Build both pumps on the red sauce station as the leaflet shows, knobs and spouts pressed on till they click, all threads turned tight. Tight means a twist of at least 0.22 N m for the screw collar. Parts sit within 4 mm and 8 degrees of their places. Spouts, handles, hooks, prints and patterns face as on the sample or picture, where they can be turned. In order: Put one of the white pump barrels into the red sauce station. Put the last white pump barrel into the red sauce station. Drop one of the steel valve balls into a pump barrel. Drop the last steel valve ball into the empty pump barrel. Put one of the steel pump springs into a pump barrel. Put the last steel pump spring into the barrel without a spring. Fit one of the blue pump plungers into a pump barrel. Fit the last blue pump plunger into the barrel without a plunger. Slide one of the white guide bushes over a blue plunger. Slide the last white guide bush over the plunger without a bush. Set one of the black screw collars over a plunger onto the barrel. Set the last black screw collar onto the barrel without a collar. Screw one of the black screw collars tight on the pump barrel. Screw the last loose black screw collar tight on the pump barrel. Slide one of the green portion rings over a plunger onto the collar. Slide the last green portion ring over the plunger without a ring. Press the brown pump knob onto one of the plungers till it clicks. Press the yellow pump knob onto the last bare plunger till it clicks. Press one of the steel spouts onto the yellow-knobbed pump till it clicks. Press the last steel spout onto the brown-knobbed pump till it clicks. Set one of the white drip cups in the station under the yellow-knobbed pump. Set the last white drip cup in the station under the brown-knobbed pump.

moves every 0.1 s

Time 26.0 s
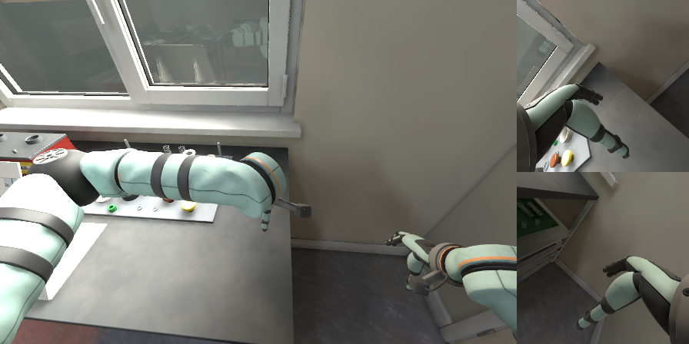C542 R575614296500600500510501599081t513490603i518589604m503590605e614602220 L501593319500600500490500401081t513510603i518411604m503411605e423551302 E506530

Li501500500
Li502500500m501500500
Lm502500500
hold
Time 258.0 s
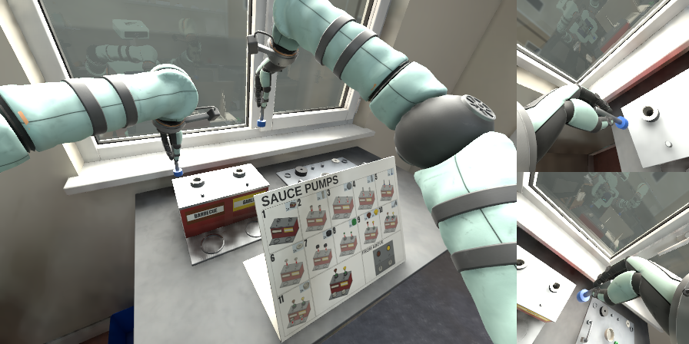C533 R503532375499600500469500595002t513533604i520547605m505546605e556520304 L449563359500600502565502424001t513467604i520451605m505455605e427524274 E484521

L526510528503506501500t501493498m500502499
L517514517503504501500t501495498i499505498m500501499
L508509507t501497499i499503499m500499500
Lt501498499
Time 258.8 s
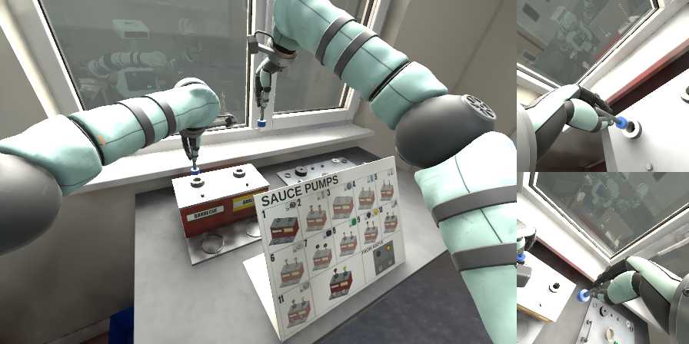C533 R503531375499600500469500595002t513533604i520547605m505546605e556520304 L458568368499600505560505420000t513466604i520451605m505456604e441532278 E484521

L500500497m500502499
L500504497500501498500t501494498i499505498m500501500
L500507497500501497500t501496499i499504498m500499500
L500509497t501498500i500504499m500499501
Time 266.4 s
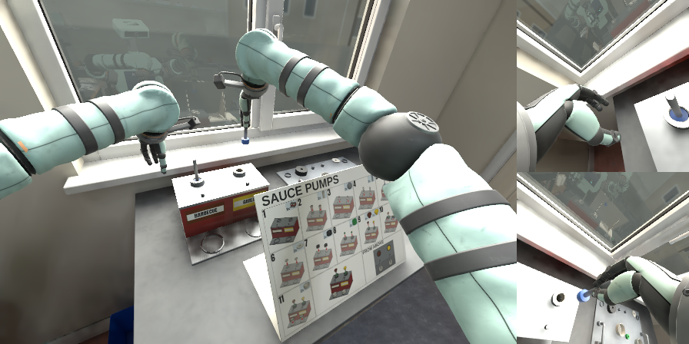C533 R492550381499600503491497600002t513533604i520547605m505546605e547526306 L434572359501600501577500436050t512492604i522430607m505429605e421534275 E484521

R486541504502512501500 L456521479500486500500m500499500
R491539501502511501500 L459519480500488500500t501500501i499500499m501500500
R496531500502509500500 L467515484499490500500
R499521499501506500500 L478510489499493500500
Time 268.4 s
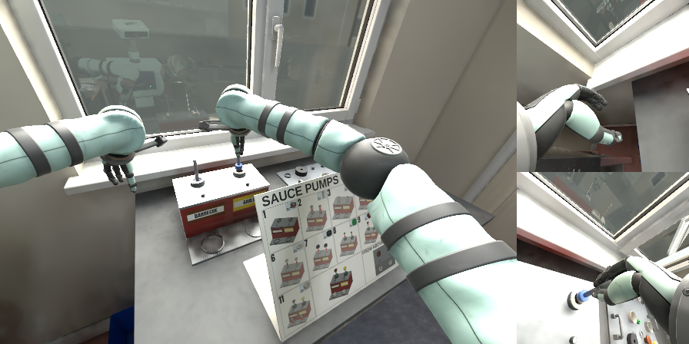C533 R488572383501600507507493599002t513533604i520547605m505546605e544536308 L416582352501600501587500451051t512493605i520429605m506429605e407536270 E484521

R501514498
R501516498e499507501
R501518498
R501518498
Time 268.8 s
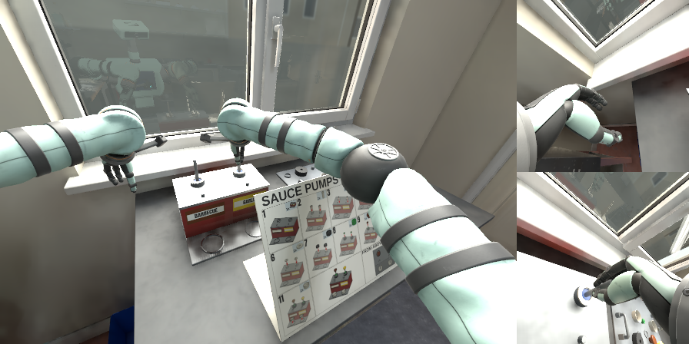C533 R488578383501600508507492599001t513533604i520547605m505546605e545539309 L416582352501600501587500451051t512493605i520429605m506429605e407537270 E484521

R501513499
Rt500508497m500496498
Rt500503498i499498499m500500499
Rt500495501i500503500m501506501
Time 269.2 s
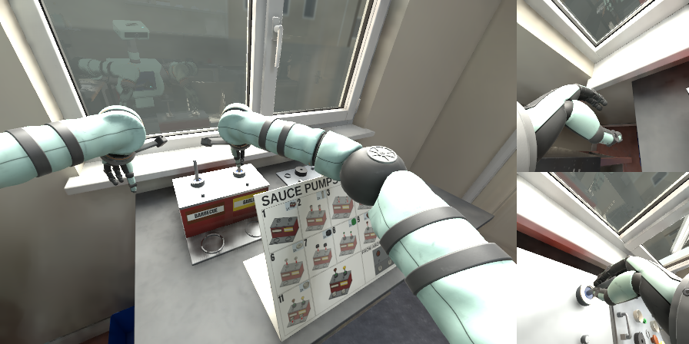C533 R488581383501600508507492599000t513535603i520548605m504545604e545540310 L416582352501600501587500451051t512493605i520429605m506429605e407537271 E484521

R500503499t499490501i500506500m501510501
Rt499489501i500506500m501510502
Ri500505500m501508501
Rt500496500i500502500m500503500
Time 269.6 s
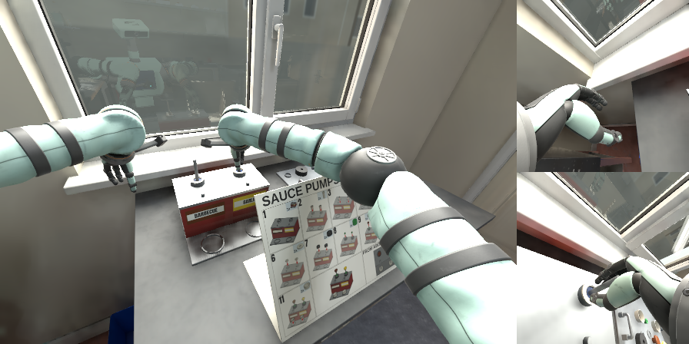C533 R488582383501600507507493599019t512524604i520555605m506555605e545540309 L416582352501600501587500451051t512493605i520429605m506429605e407536270 E484521

Rt500499500
Rm500499500 L501498498
hold
hold
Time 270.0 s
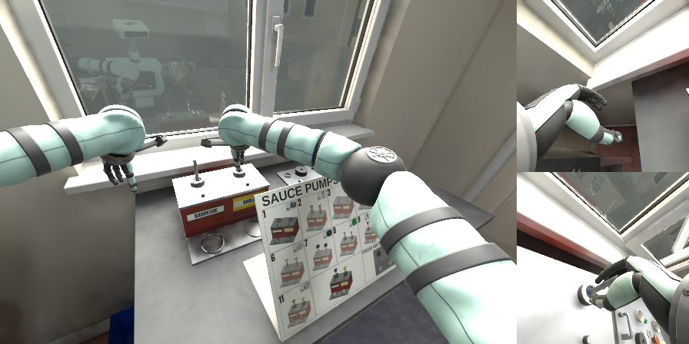C533 R488582383501600507507493599019t512524604i520555605m506555605e545540309 L416582352501600501587500451051t512493605i520429605m506429605e407536270 E484521

hold
hold
R501488498
R501476498
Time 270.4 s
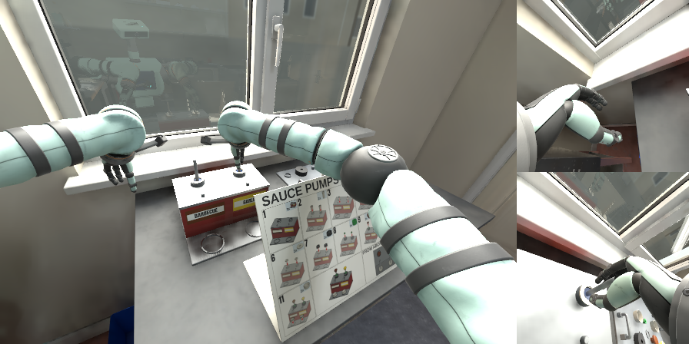C533 R488578383501600507507493599019t512524604i520555605m506555605e545540309 L416582352501600501587500451051t512493605i520429605m506429605e407536270 E484521

R501465498
R500458498
R502454498
R504453497t500497500i500503500m500504500
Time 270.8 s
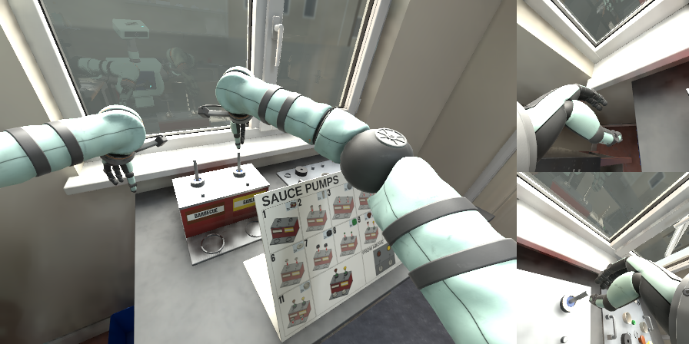C533 R488563383501600507507493599019t512524604i520555605m506555605e542532307 L416582352501600501587500451051t512493605i520429605m506429605e407536270 E484521

R508455495498500501500t500491500i500509500m500509500
R513459493496500501500t500486500i500514500m500514500
R515469492495500501500t500486500i500513500m500513500
R514480493496500501500
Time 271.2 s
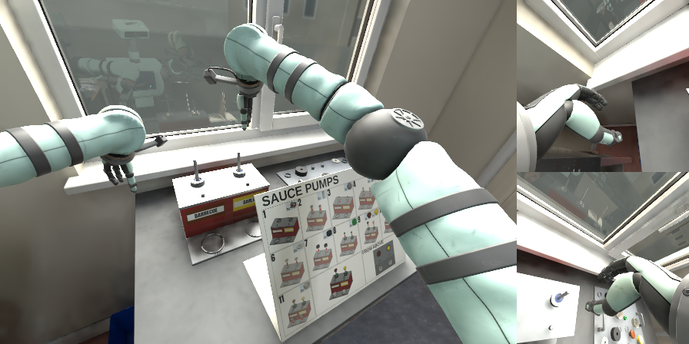C533 R492546381500600502507498600043t512512604i520567605m506567605e541525305 L416582352501600501587500451051t512493605i520429605m506429605e407536270 E484521

R509490495
hold
R501499498
hold
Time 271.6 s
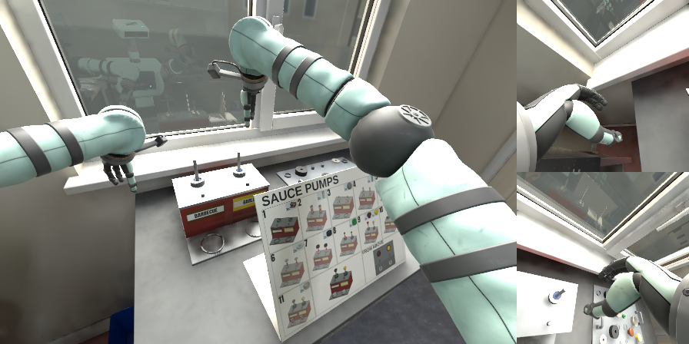C533 R494544380499600500507500600051t512507604i520571605m506571605e542524304 L416582352501600501587500451051t512493605i520429605m506429605e407536270 E484521

hold
B495499499
B485498498
B475498497
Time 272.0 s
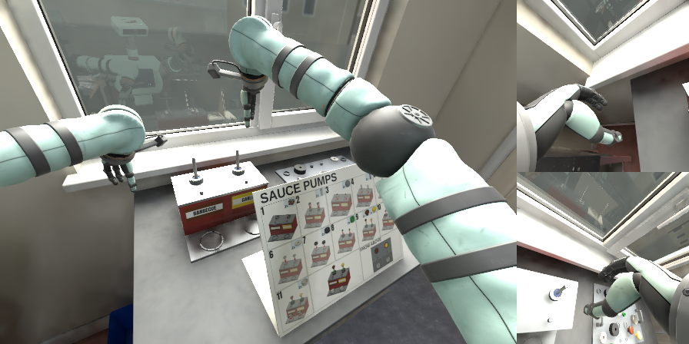C533 R495544380500600500507500600052t512507604i520571605m506571605e542523303 L417582351501600500587499451051t512493605i520429605m506429605e407536269 E484521

B465497496
B456496496
B449495495
B443494493
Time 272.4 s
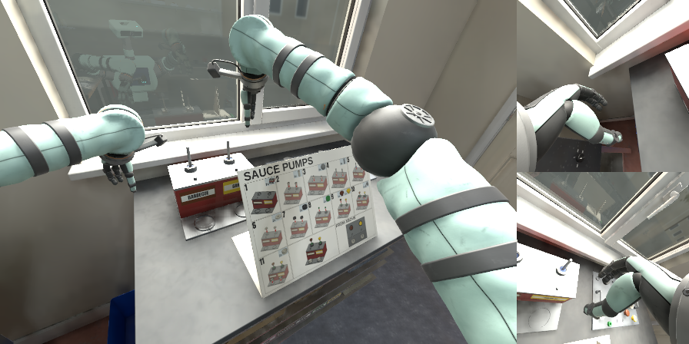C533 R495543380499600501507499600052t512507604i520571605m506571605e541524307 L417581351501600501587500451051t512493605i520429605m506429605e405536272 E484521

B438494493
B435494493
B434493493
B434493492
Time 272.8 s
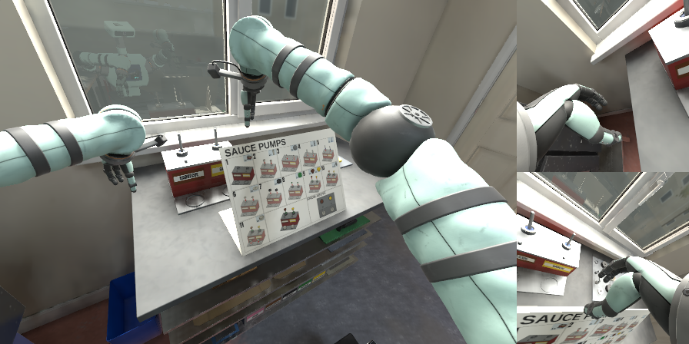C533 R494544380499600501507499600052t512507604i520571605m506571605e541524308 L417581352501600501587500451051t512493605i520429605m506429605e405536273 E484521

B437494493
B440494493
B445495494
B452495495
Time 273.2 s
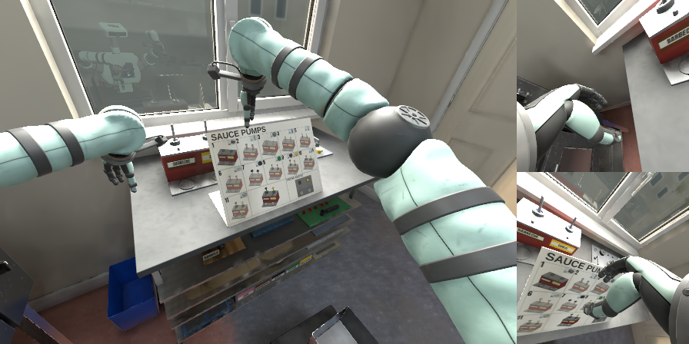C533 R494544381499600501507499600052t512507604i520571605m506571605e540524308 L416581352500600501587500451051t512493605i520429605m506429605e406537273 E484521

B461496495
B470497496
B479498498
B489499499
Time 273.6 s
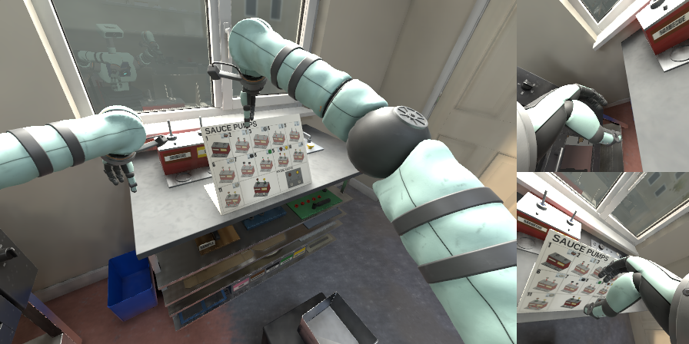C533 R494544381499600501507499600052t512507604i520571605m506571605e540524306 L416582353500600501587500451051t512493605i520429605m506429605e406537272 E484521

B497497498
B500489495
B500478490
B499468485
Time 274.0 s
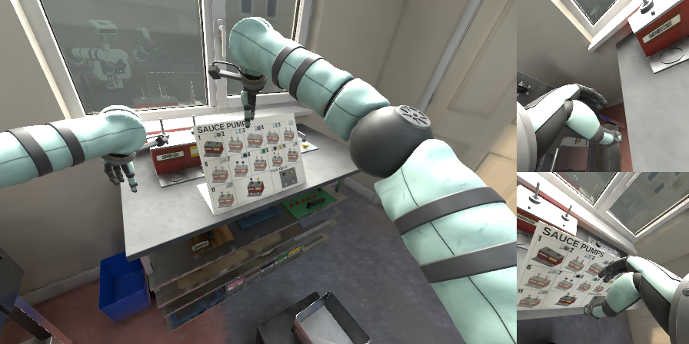C533 R495544380500600500507500600052t512507604i520571605m506571605e542524304 L418582352501600501587499451051t512493605i520429605m506429605e408537269 E484521

B498459481
B498451477
B497444474
B497439472
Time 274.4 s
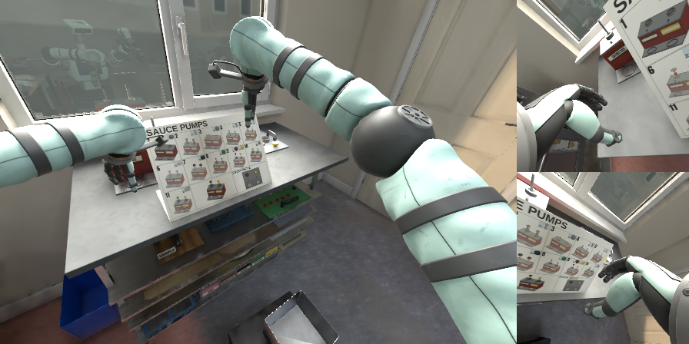C533 R495544380499600500507500600052t512507604i520571605m506571605e538524304 L417582352501600501587500451051t512493605i520429605m506429605e403536268 E484521

B496435470
B496434469
B496435469
B497438470
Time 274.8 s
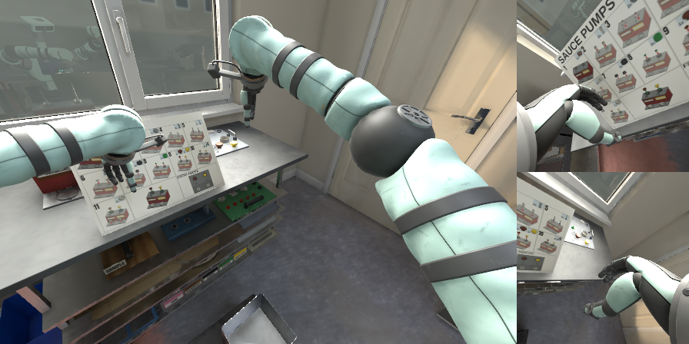C533 R494544380499600500507500600052t512507604i520571605m506571605e537524303 L416581352500600501587500451051t512493605i520429605m506429605e402536268 E484521

B497442473
B497447476
B498455479
B498464483
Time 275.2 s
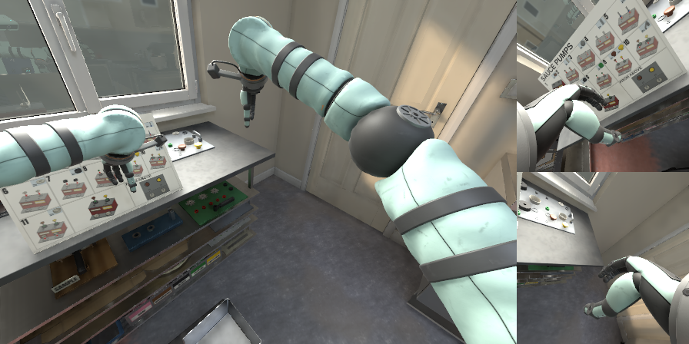C533 R494544380499600500507500600052t512507604i520571605m506571605e538524304 L416581352500600501587500451051t512493605i520429605m506429605e403536268 E484521

B499473487
B499483492
hold
hold
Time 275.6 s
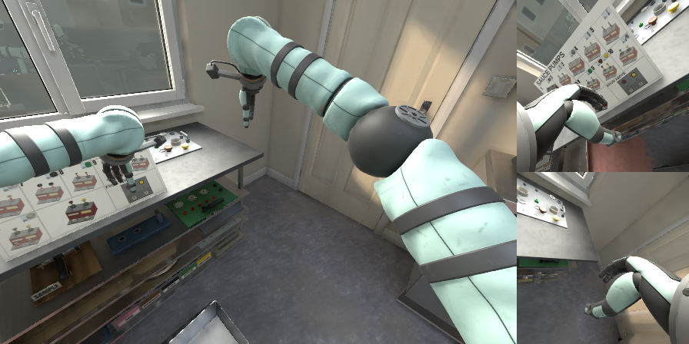C533 R494544380499600500507500600052t512507604i520571605m506571605e540524304 L416581352500600501587500451051t512493605i520429605m506429605e405536269 E484521

hold
hold
hold
hold
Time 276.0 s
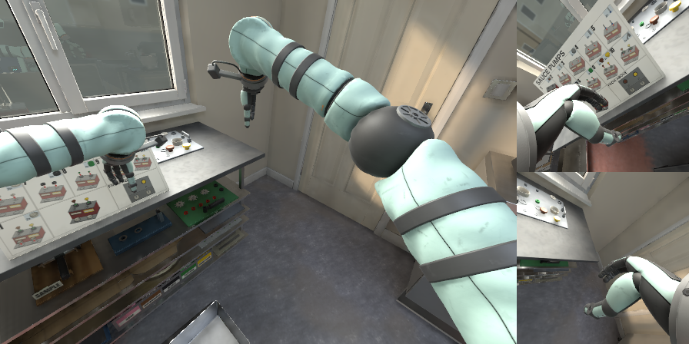C533 R494544380499600500507500600052t512507604i520571605m506571605e542524304 L417582352501600501587500451051t512493605i520429605m506429605e407536270 E484521

hold
hold
hold
B501498501
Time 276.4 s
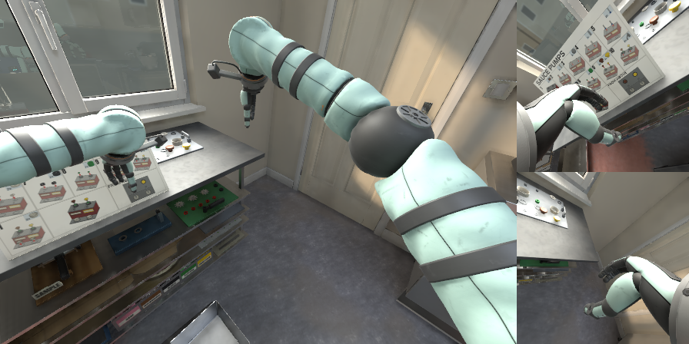C533 R494544380499600500507500600052t512507604i520571605m506571605e542524304 L417582352501600501587500451051t512493605i520429605m506429605e407536270 E484521

B502493504
B504486508
B507479513
B510472516
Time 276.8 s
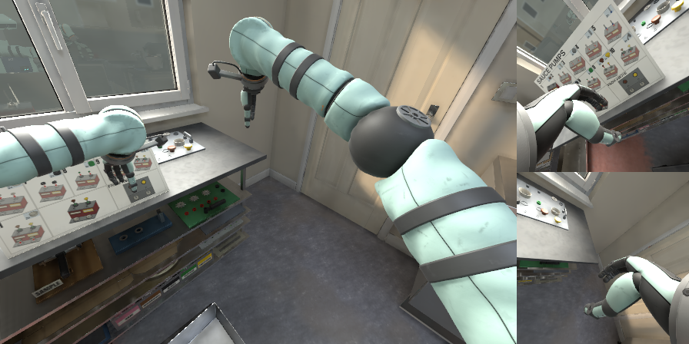C533 R495544381499600501507499600052t512507604i520571605m506571605e542524304 L417582352501600501587500451051t512493605i520429605m506429605e407537271 E484521

B511465520
B513459524
B516454527
B518449530
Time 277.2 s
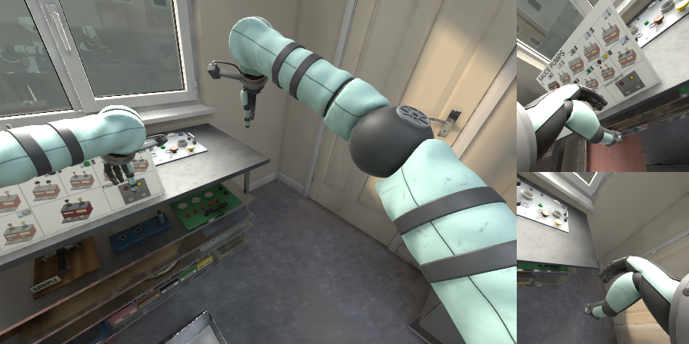C533 R495544380499600501507499600052t512507604i520571605m506571605e541524303 L417582352501600501587500451051t512493605i520429605m506429605e406537270 E484521

B519445532
B520442534
B521439536
B522436538
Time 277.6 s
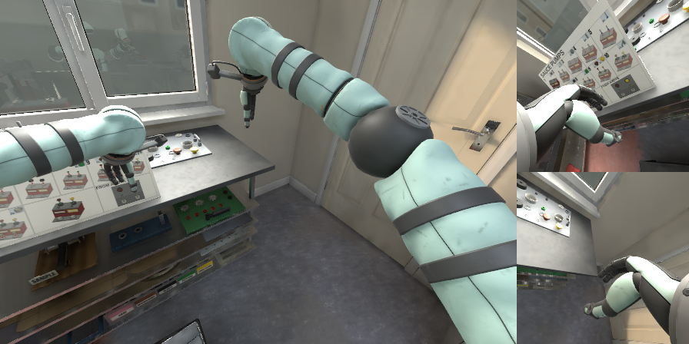C533 R494544380499600500507500600052t512507604i520571605m506571605e540524302 L416582352501600501587500451051t512493605i520429605m506429605e405537270 E484521

B523434539
B524434539
B524434539
B523435538
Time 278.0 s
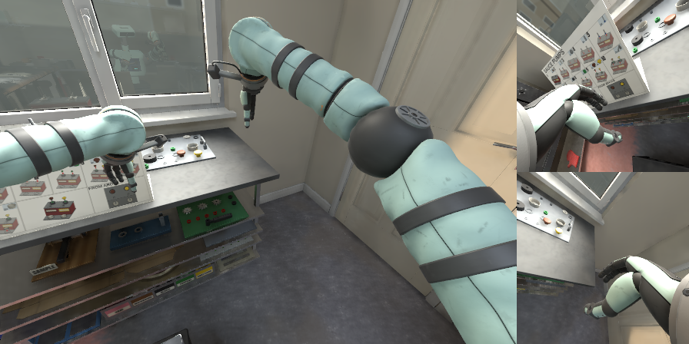C533 R494544380499600500507500600052t512507604i520571605m506571605e540524302 L416582352501600501587500451051t512493605i520429605m506429605e404537270 E484521

B522436537
B521438536
B521441535
B519444533
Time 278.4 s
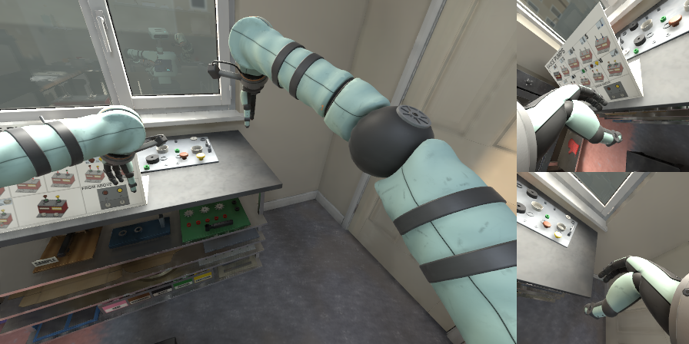C533 R494544380499600501507500600052t512507604i520571605m506571605e540524302 L416581352500600501587500451051t512493605i520429605m506429605e404536270 E484521

B517448530
B516454527
B514460524
B512465521
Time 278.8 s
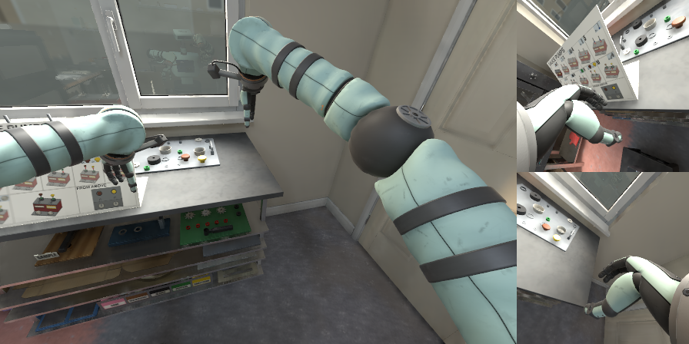C533 R494544380499600500507500600052t512507604i520571605m506571605e540524302 L416582352500600501587500451051t512493605i520429605m506429605e405536269 E484521

B510471518
B508477513
B505484509
B502492505
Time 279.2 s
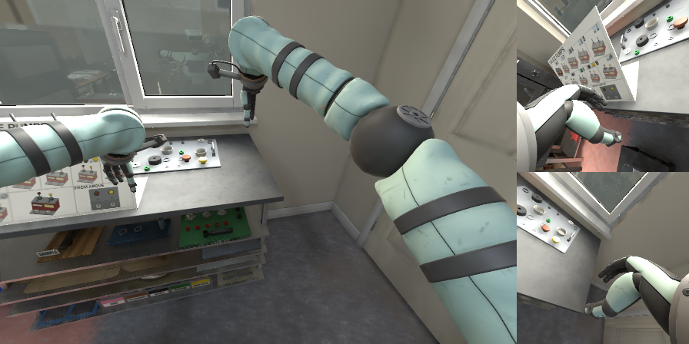C533 R494544380499600500507500600052t512507604i520571605m506571605e541524303 L416582352500600500587500451051t512493605i520429605m506429605e406536269 E484521

B502497502
B505496500
B511493500
B517488500
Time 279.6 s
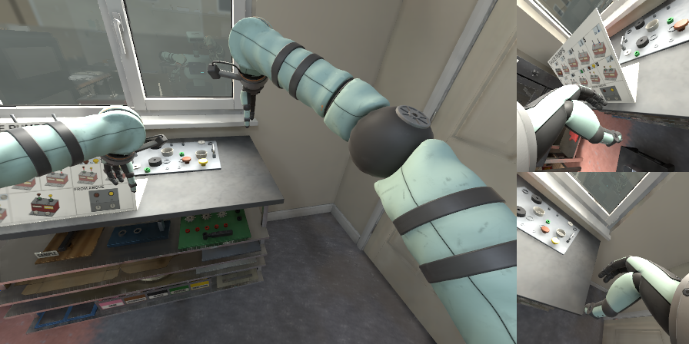C533 R494543381500600501507499600052t512507604i520571605m506571605e542524305 L417581353501600501587500451051t512493605i520429605m506429605e407537271 E484521

B523483500
B529479501
B534476501
B539473500
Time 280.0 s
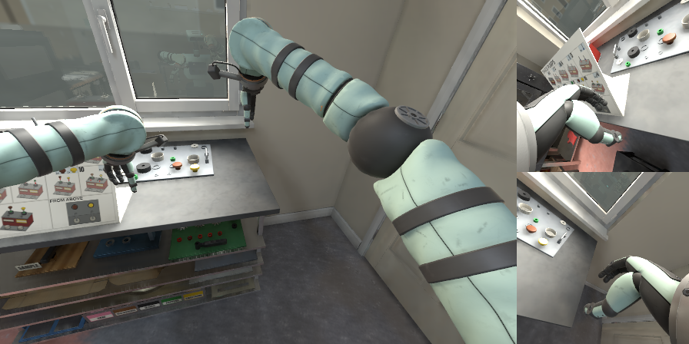C533 R494544381499600500507500600052t512507604i520571605m506571605e542524305 L416582352501600501587500451051t512493605i520429605m506429605e407537271 E484521

B543470500
B547467501
B551465501
B554463501
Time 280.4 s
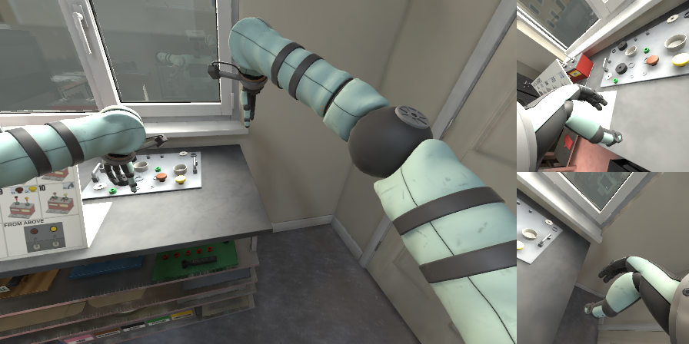C533 R494544381499600501507499600052t512507604i520571605m506571605e542524305 L416582352501600501587500451051t512493605i520429605m506429605e407537271 E484521

B555461501
B556460501
B558459501
B558459501
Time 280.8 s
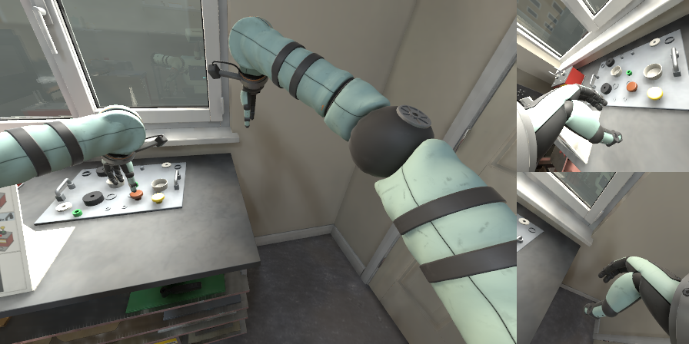C533 R494544380499600501507499600052t512507604i520571605m506571605e541524301 L416582352501600501587500451051t512493605i520429605m506429605e405536267 E484521

B556460501
B556461501
B554462501
B551464500
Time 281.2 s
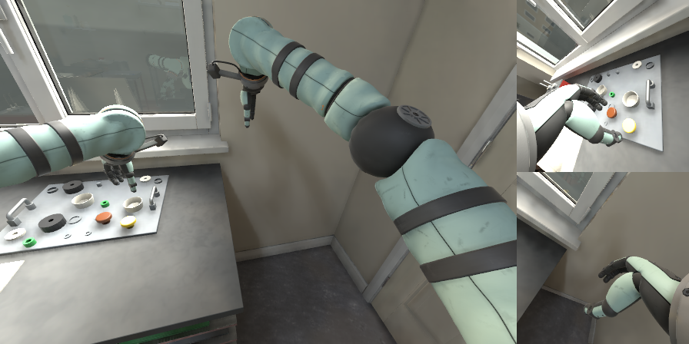C533 R494544380499600500507500600052t512507604i520571605m506571605e542524304 L416582352501600501587500451051t512493605i520429605m506429605e407536270 E484521

B548466500
B544469501
B540472501
B536475501
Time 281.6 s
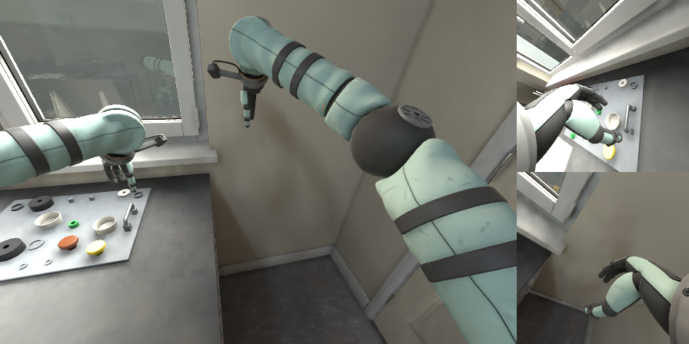C533 R494544380499600500507500600052t512507604i520571605m506571605e541524301 L416582352500600501587500451051t512493605i520429605m506429605e405536267 E484521

B530479501
B525483500
B519487500
B513491500
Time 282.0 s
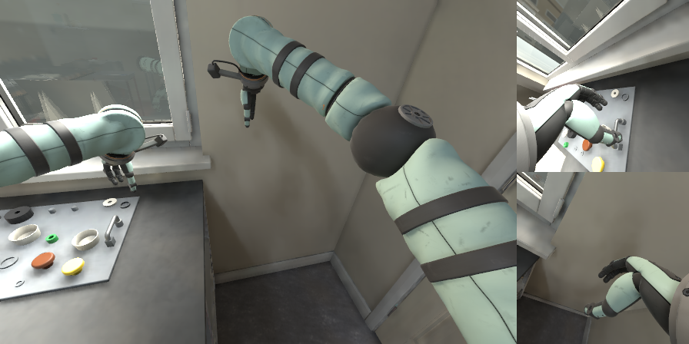C533 R494544380499600500507500600052t512507604i520571605m506571605e542524302 L416582351500600500587500451051t512493605i520429605m506429605e406536268 E484521

B506495500
hold
hold
hold
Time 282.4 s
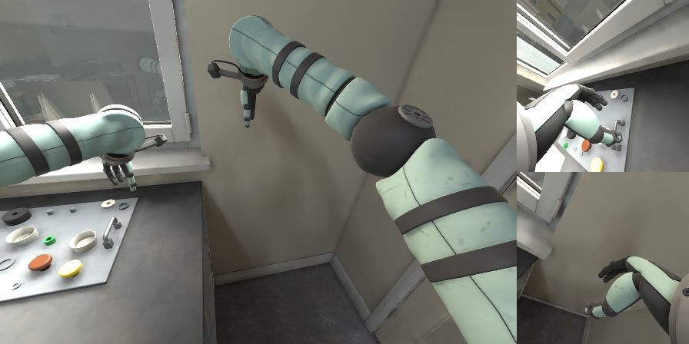C533 R494543380499600501507499600052t512507604i520571605m506571605e542524305 L416581352501600501587500451051t512493605i520429605m506429605e407536270 E484521

hold
hold
hold
hold
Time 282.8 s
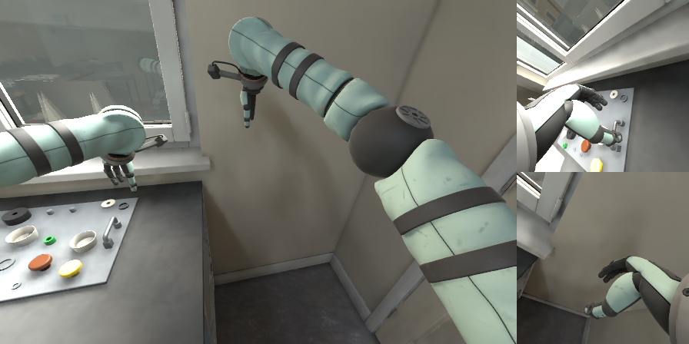C533 R494544380499600500507500600052t512507604i520571605m506571605e542524304 L416582352501600501587500451051t512493605i520429605m506429605e407536270 E484521

hold
hold
hold
E507500
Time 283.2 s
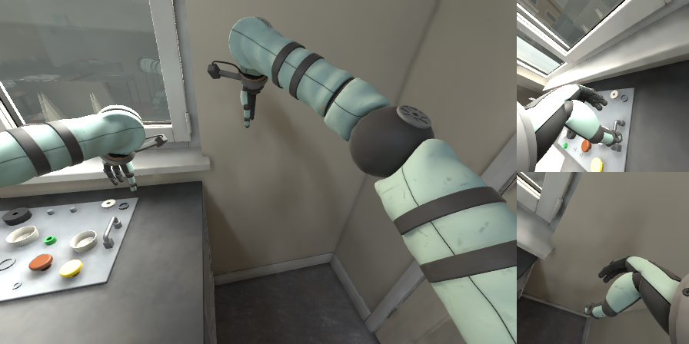C533 R495544380499600501507500600052t512507604i520571605m506571605e542524304 L417582352501600501587500451051t512493605i520429605m506429605e407536270 E484521

E529501
E562502
E595503
E620504
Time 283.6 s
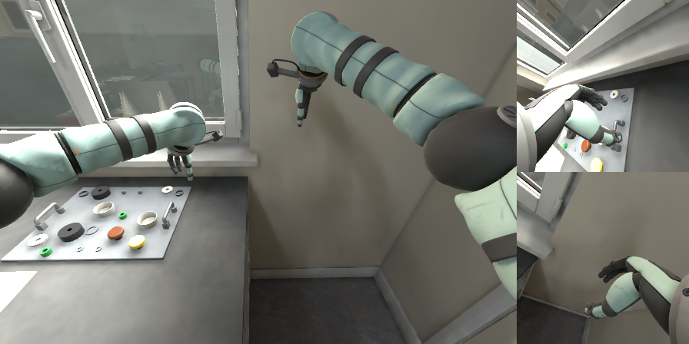C534 R528543377499600501528500596052t512507604i520571605m506571605e558523293 L446581366501600500575500434051t512493605i520429605m506429605e419536288 E497522

E632505
E630505
E613505
E583504
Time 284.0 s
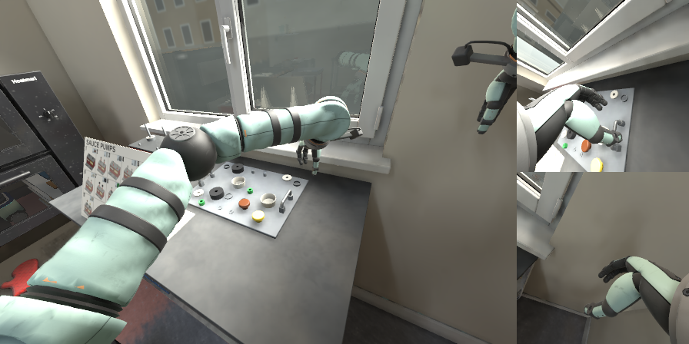C533 R610543334500600501577500564052t512507604i520571605m506571605e588523247 L536581371501600500525500403051t512493605i520429605m506429605e470536321 E532523

E548502
hold
hold
hold
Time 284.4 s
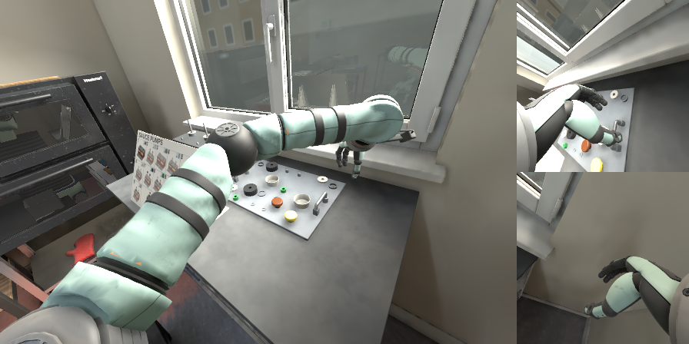C532 R622543320500600501584500555052t512507604i520571605m506571605e590524237 L552581366501600500513500401051t512493605i520429605m506429605e481536324 E538523

hold
hold
hold
L488501504500497500500
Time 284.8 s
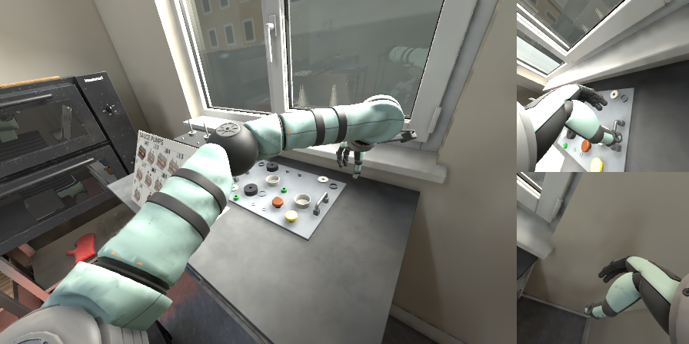C532 R622543320500600501584500554052t512507604i520571605m506571605e590524236 L552581365501600500513500401051t512493605i520429605m506429605e481536324 E538523

L475504510500494500500
L464507515500492500500
L456509519500490500500
L452510521500489500500
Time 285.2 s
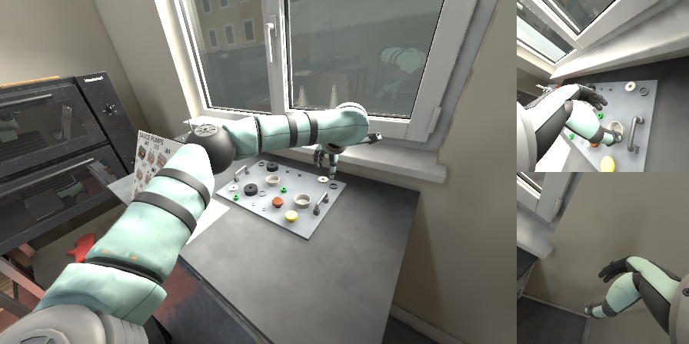C532 R622543320500600501584500554052t512507604i520571605m506571605e590524236 L538585372501600500525500403051t512493605i520429605m506429605e470537328 E538523

L452511521500489500500
L453510520500489500500
L452510520500489500500
L452510521500488501500
